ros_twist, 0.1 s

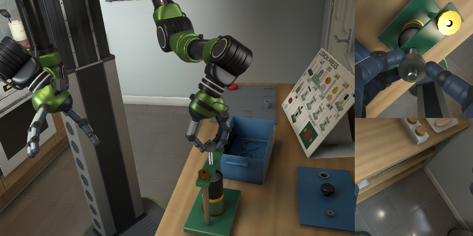R 455 -357 332, 67 -24 -71, 1 -95 32, 126, tips 0 -75 146, 12 74 147, -12 74 147. L 615 -58 240, 1 0 -100, -38 -92 0, 22, tips 0 20 144, 12 -19 146, -12 -20 146. Base. Camera 1102 -579 707, -67 58 -47, 69 72 -9

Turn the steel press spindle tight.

right_twist: {linear: {x: 0.000, y: 0.000, z: 0.000}, angular: {x: 0.00, y: 0.00, z: 0.00}}
right_gripper: {position: 0.126}
right_thumb: {thumb_x: 0.000, thumb_y: 0.000, thumb_z: 0.000}
right_index: {index_x: 0.000, index_y: 0.000, index_z: 0.000}
right_middle: {middle_x: 0.000, middle_y: 0.000, middle_z: 0.000}
left_twist: {linear: {x: 0.000, y: 0.000, z: 0.000}, angular: {x: -0.01, y: -0.01, z: 1.33}}
left_gripper: {position: 0.008}
left_thumb: {thumb_x: 0.000, thumb_y: 0.082, thumb_z: 0.032}
left_index: {index_x: 0.000, index_y: -0.071, index_z: 0.021}
left_middle: {middle_x: 0.000, middle_y: -0.061, middle_z: 0.021}
cmd_vel: {linear: {x: 0.000, y: 0.000}, angular: {z: 0.00}}
